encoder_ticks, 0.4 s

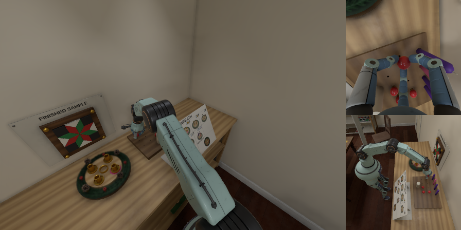R joints 14 59 59 12 44 25, 695 -149 93, 25 6 -97, 67 -73 13, 26, tips 0 -20 146, 19 11 146, -19 11 146. Torso joints 315. Base. Camera 30 148 782, 56 -57 -60, -71 -70 0
2211,2723,2725,2179,2549,2333,26,0,-20,146,19,11,146,-19,11,146,315,0,0,2048

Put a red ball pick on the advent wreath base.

2120,2692,2707,2132,2583,2463,11,0,-7,141,3,2,138,-3,2,138,315,0,0,2048
